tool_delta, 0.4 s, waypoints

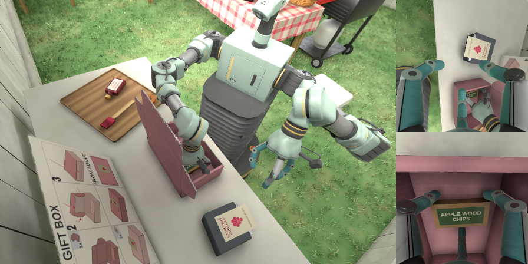R 38 732 351, 2 100 -8, -100 1 -7, 101, tips 0 -54 146, 47 26 147, -59 34 146. L 260 559 262, -20 90 -39, -33 -44 -84, 76, tips 0 46 146, 40 -23 146, -40 -23 146. Base. Camera 1534, 8 81 58, 100 -10 0

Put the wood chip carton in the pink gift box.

R502500479500500500497t500500500i500500500m505497501 L500500500500500500501t500500500i501500500m500500500 B500500500
